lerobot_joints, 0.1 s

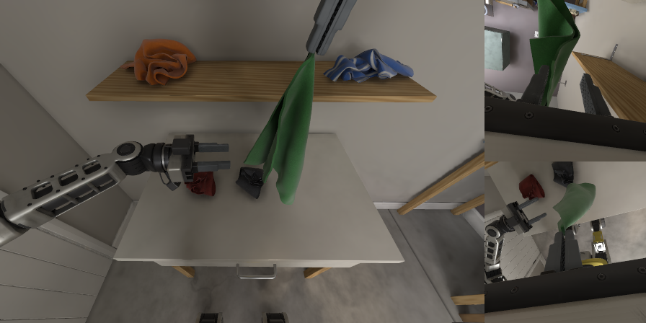R joints 146 33 -112 98 -42 85 64, 379 -99 1281, 8 18 -98, -9 -98 -18, 2. L joints 34 52 -54 109 140 -37 95, 405 42 1038, 12 -99 -9, 99 12 0, 46. Torso joints 474. Base. Head 0 49. Camera 118 0 1345, 66 0 -75, 0 -100 0
{"right_j1.pos": 146.1, "right_j2.pos": 33.1, "right_j3.pos": -112.2, "right_j4.pos": 97.9, "right_j5.pos": -42.1, "right_j6.pos": 85.4, "right_j7.pos": 63.9, "right_grip.pos": 2, "left_j1.pos": 34.4, "left_j2.pos": 51.6, "left_j3.pos": -53.8, "left_j4.pos": 108.7, "left_j5.pos": 139.7, "left_j6.pos": -37.0, "left_j7.pos": 95.1, "left_grip.pos": 42, "t1.pos": 474.5, "forward.pos": 0.0, "left.pos": 0.0, "turn_left.pos": 0.0, "pan.pos": -0.1, "tilt.pos": 48.7}

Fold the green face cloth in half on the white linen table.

{"right_j1.pos": 146.1, "right_j2.pos": 33.2, "right_j3.pos": -112.2, "right_j4.pos": 97.9, "right_j5.pos": -42.1, "right_j6.pos": 85.4, "right_j7.pos": 63.9, "right_grip.pos": 3, "left_j1.pos": 36.7, "left_j2.pos": 48.9, "left_j3.pos": -56.0, "left_j4.pos": 107.7, "left_j5.pos": 137.3, "left_j6.pos": -35.4, "left_j7.pos": 97.3, "left_grip.pos": 42, "t1.pos": 474.5, "forward.pos": 0.0, "left.pos": 0.0, "turn_left.pos": 0.0, "pan.pos": -0.1, "tilt.pos": 48.7}
